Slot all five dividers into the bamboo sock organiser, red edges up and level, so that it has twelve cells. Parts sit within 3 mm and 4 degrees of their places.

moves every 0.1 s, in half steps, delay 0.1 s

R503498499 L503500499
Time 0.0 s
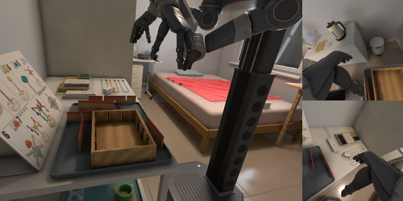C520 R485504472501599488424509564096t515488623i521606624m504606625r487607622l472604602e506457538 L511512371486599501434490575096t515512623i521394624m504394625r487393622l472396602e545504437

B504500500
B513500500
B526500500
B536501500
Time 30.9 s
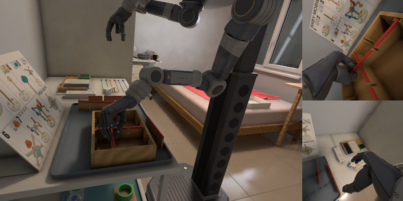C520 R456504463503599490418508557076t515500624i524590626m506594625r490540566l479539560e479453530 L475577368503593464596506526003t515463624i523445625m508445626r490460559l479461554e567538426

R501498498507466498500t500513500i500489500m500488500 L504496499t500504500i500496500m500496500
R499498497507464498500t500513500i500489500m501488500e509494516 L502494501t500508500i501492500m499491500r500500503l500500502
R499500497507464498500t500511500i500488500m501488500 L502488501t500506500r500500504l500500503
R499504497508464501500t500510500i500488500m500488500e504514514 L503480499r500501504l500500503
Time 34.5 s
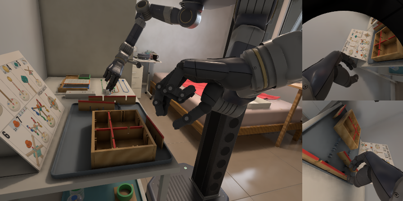C520 R450566460457589485522494403020t515529624i524565626m506564625r490541566l479539560e483462539 L511530319451587491574536444020t515471624i524436625m507435625r490460566l479461560e558535368

R501518503499480504500
R502510501499488502500
hold
R504500501
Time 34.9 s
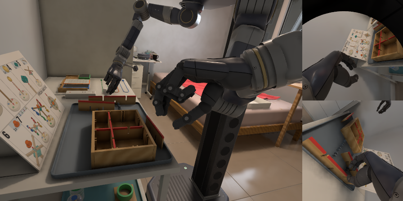C520 R450569460457588480532494405020t515529624i524565626m506564625r490541566l479539560e481462536 L511530319451587491574536443020t515471624i524436625m507435625r490460566l479461560e558535368

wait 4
L501500503
hold
hold
hold
R500516500
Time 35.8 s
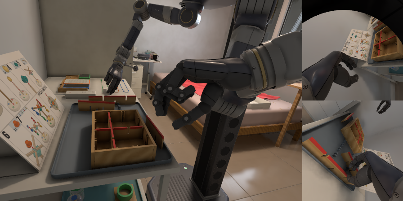C520 R450569460457588480531494405020t515529624i524565626m506564625r490541566l479539560e481462536 L511531319451587491574536444020t515471624i524436625m507435625r490460566l479461560e558535368

R499532502
R499536502
R502532501
R502524501
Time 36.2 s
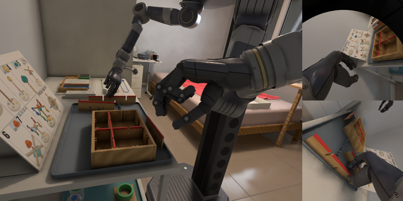C520 R450575460457588480531494405020t515529624i524565626m506564625r490541566l479539560e480469535 L511531319451587491574536444020t515471624i524436625m507435625r490460566l479461560e558535368

R502514501
hold
R502500501
hold
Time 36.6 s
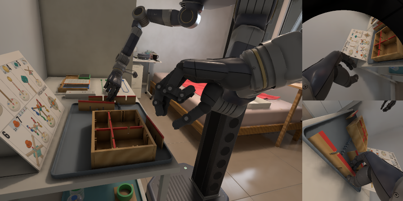C520 R450578460457588480531494405020t515529624i524565626m506564625r490541566l479539560e480471535 L511531319451587491574536444020t515471624i524436625m507435625r490460566l479461560e558535368

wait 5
Rt500505500i500494500m500495500
R501498503
Rt500505500i500494500m500494500
R502498501t500505500i500494500m500494500
Rt500505500i500494500m500494500
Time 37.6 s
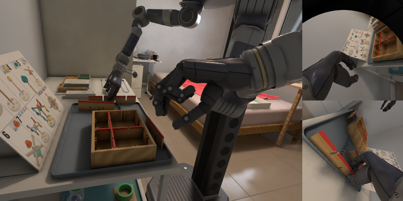C520 R450578461457588480531494405008t515535625i524558626m506558626r490541566l479539560e480471535 L511531319451587491574536444020t515471624i524436625m507435625r490460566l479461560e558535368

Rt500505500i500494500m500494500
Ri500495500m500497500
Rt500507497i499496498m499497497r500500499l500500499
Rt501514495i498494497m499494496r500500497l500500497
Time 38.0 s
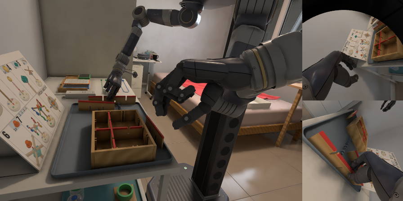C520 R450578460457588480531494405002t515537625i524553626m506554626r490541566l479539560e480471535 L511531319451587491574536443020t515471624i524436625m507435625r490460566l479461560e558535368

Rt502520492i497492496m499492495
Rt502518493i498492496r500500497
Rt502518493i498490496m500491496r500500497l501500498
Rl501500498
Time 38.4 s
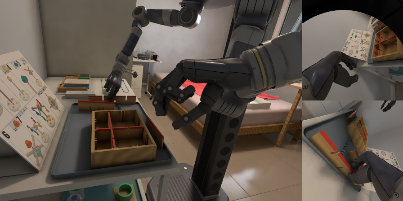C520 R450578460457588480531494405000t515539624i524554625m506554625r490540562l479539557e480471535 L511531319451587491574536444020t515471624i524436625m507435625r490460566l479461560e558535368

Rr500500497l500500498
Rr500500497l500500498
Rl501498500
hold
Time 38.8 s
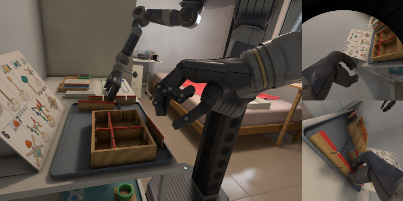C520 R450578460457588480531494405000t515539624i524553626m507554625r491540559l480538555e480471535 L511531319451587491574536443020t515471624i524436625m507435625r490460566l479461560e558535368

hold
Rl501499501
Rt502518493
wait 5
R504488501
R504474501
R502452501
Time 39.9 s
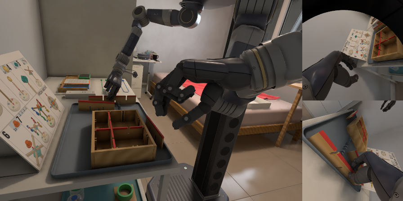C520 R450577460457588480531494405000t515539624i524553626m507554625r491540559l480537555e481469536 L511531319451587491574536444020t515471624i524436625m507435625r490460566l479461560e558535368

R502434501
R502428501
R503434497
R510452484
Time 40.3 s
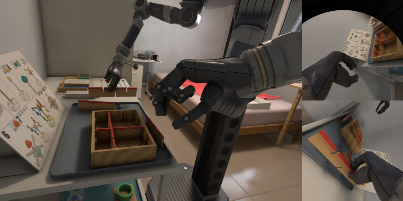C520 R450563460457588480531494405000t515539624i524553626m507554625r491540559l480537555e482455536 L511531319451587491574536443020t515471624i524436625m507435625r490460566l479461560e558535368

R517472468
R530488445
R539496425498502499500
R547500415498506499500
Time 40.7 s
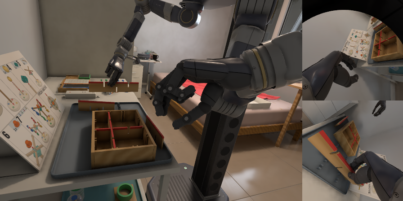C520 R454558451457588480531494405000t515539624i524553626m507554625r491540559l480537555e481457534 L511531319451587491574536444020t515471624i524436625m507435625r490460566l479461560e558535368

R549500409500512500500
R551500408500522500500
R551498408500530500500
R547496408500534500500e511652451
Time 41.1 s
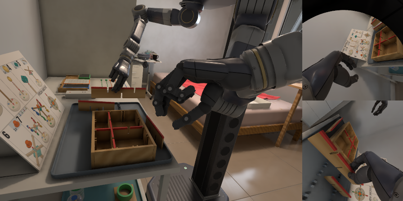C520 R465558430456589486519494402000t515539624i524553626m507554625r491540559l480537555e480483532 L511531319451587491574536444020t515471624i524436625m507435625r490460566l479461560e558535368

R545498408499536502500e510628417
R547498408499536502500e511604394
R547498408500536500500e513580377
R547500408500536500500e516556368
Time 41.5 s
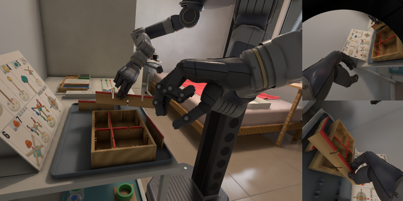C520 R474557410454589498492494401000t515539624i524553626m507554625r491540559l480537555e482506509 L511531319451587491574536444020t515471624i524436625m507435625r490460566l479461560e558535368

R545500414500536500500e521536366
R537500430497536501500e526522382
R528500448497536501500
R516498472497534501500
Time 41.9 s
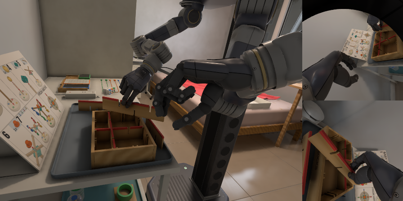C520 R483558393456589510465493407000t515539624i524553626m507554625r491540559l480537555e487512484 L511531319451587491574536444020t515471624i524436625m507435625r490460566l479461560e558535368

R506498489500534500500
R501498498500536500500
R500498500497536501500
R500498500497534501500
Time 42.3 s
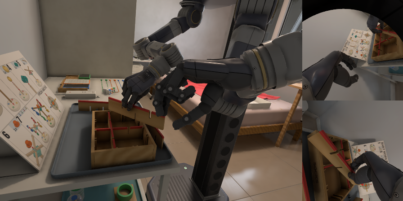C520 R484558390460589522441493420000t515539624i524553626m507554625r491540559l480537555e492514473 L511531319451587491574536444020t515471624i524436625m507435625r490460566l479461560e558535368

R500498500500534500500e516492459
R498498499500534500500
R498498499498536499500
R500500500498536499500
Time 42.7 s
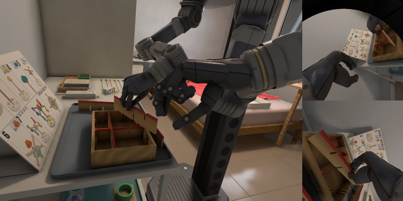C520 R484558390467589531422493438000t515539624i524553626m507554625r491540559l480537555e496513464 L511531319451587491574536444020t515471624i524436625m507435625r490460566l479461560e558535368

R500502500500534500500
R499504502500532500500
R499506502497530501500
R499506502497524501500
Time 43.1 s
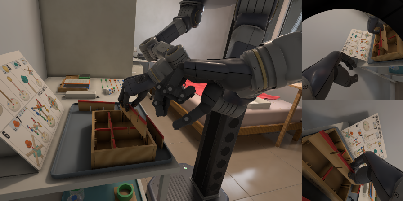C520 R484559390477590537408493461000t515539624i524553626m507554625r491540559l480537555e501512457 L511531319451587491574536444020t515471624i524436625m507435625r490460566l479461560e558535368

R501504503500514500500
R501502503500506500500
hold
hold
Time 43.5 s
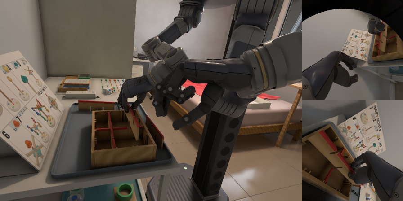C520 R484560390480590539405492470000t515539624i524553626m507554625r491540559l480537555e503511455 L511531319451587491574536444020t515471624i524436625m507435625r490460566l479461560e558535368

hold
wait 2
R501498504
hold
hold
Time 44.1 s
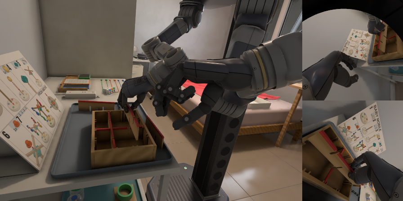C520 R484560390480590539405492470000t515539624i524553626m507554625r491540559l480537555e503512455 L511531319451587491574537444020t515471624i524436625m507435625r490460566l479461560e558535368

hold
R497502501
R496506501502500501500
R497508501
R500510500
